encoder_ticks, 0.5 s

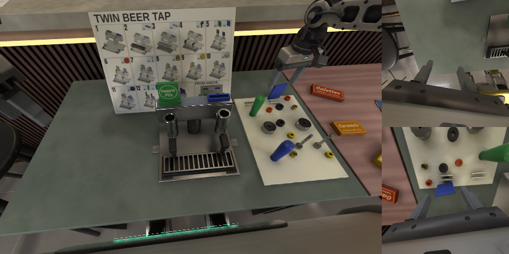R joints 106 51 -124 75 -74 73 10, 513 -374 75, 0 0 -100, -14 99 0, 74. L joints 94 72 -72 128 -75 106 -142, 321 274 210, 0 0 -100, -35 -94 0, 59. Torso joints 332. Base. Head -6 55. Camera 112 -8 428, 57 -6 -82, -10 -99 0
3256,2628,637,2900,1207,2875,2166,74,3118,2863,1226,3502,1193,3255,437,59,332,0,0,2048,1980,2675

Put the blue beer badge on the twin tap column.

3224,2624,637,2891,1201,2847,2162,46,3118,2862,1226,3502,1193,3255,437,59,332,0,0,2048,1978,2674
